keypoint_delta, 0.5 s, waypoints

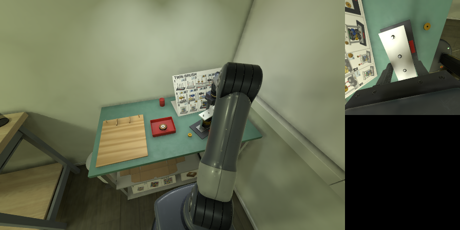R 246 571 587, 0 100 -1, 58 -1 -81, 55. Base. Head -16 46. Camera 1543, 0 72 69, 100 0 0

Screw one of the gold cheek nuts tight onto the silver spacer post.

R500498499491500513509500489 E499500
